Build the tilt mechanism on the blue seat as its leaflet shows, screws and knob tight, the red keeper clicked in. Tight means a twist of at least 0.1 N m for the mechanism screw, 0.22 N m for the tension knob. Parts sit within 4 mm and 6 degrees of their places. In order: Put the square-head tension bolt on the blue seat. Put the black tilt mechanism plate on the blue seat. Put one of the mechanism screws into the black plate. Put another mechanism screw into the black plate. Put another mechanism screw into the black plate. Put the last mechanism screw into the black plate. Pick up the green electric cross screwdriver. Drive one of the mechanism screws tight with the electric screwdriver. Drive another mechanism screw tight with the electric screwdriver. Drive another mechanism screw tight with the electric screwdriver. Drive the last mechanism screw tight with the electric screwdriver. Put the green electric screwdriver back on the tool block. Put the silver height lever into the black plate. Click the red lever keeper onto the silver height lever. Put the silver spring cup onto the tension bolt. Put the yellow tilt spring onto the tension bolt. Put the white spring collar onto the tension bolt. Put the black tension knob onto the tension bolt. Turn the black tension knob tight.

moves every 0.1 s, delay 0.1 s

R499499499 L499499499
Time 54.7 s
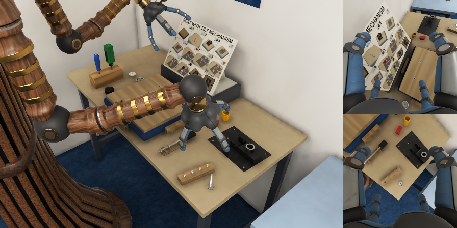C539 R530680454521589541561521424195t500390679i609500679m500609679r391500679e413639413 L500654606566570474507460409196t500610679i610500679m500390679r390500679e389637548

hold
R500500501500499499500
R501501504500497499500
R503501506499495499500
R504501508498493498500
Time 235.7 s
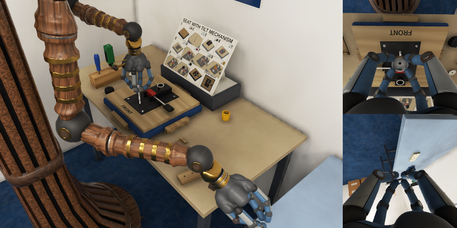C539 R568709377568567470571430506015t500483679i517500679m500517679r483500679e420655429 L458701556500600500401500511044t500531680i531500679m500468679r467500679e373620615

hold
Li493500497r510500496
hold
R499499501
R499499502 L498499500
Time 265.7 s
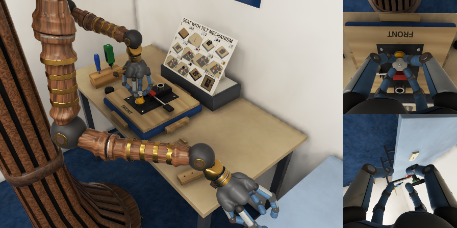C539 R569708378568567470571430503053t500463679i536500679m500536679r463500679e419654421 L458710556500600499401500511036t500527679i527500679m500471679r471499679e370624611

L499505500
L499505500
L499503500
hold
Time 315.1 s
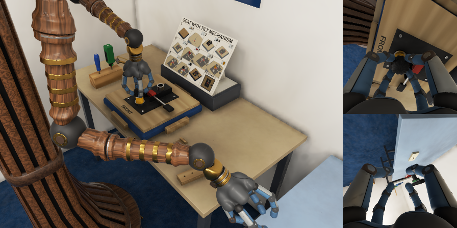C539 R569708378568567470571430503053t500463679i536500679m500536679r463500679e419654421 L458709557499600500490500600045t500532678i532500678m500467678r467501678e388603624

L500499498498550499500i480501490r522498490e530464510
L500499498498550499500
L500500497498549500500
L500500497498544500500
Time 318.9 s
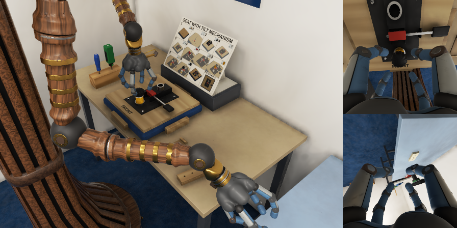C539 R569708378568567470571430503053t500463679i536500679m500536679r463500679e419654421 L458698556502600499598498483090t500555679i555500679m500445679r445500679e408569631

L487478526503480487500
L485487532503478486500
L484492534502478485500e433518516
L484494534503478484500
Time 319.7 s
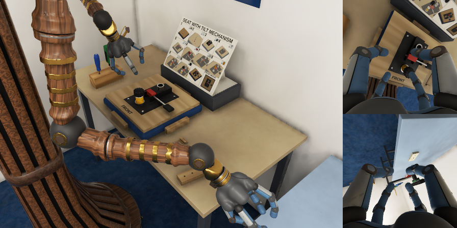C539 R568708378568567470571430503053t500463679i536500679m500536679r463500679e419653421 L448686584539590520580456541090t500555679i555500679m500445679r445500679e354582640

L488495528503485488500e452517490
L491496522503490492500e468510492
L495498511502495496500
hold
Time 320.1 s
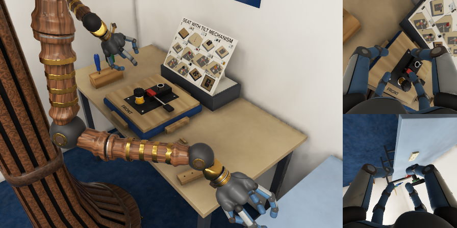C539 R568708378568567470571430503053t500463679i536500679m500536679r463500679e419654421 L443684595547582533563443553090t500555679i555500679m500445679r445500679e339586636

hold
hold
hold
hold
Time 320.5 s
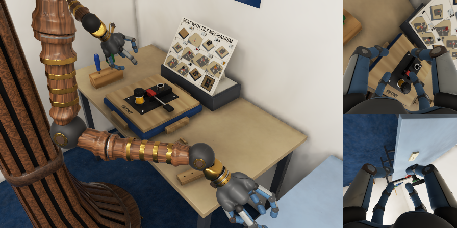C539 R569708378568567470571430503053t500463679i536500679m500536679r463500679e419654421 L444684596547582533562443553090t500555679i555500679m500445679r445500679e339587636

hold
hold
hold
hold
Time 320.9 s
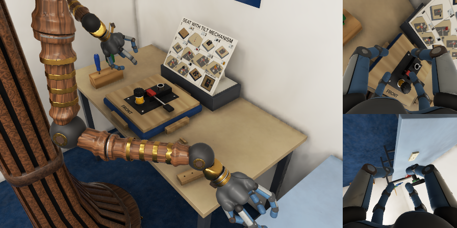C539 R568708378568567470571430503053t500463679i536500679m500536679r463500679e419654421 L443684596547582533562443553090t500555679i555500679m500445679r445500679e339587636

hold
hold
hold
hold
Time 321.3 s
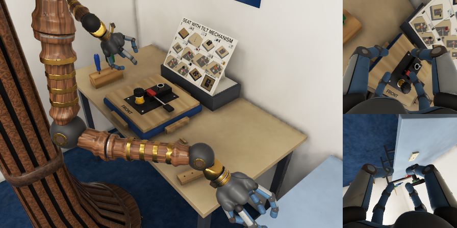C539 R569708378568567470571430503053t500463679i536500679m500536679r463500679e419654421 L444684596547582533562443553090t500555679i555500679m500445679r445500679e339587636

done
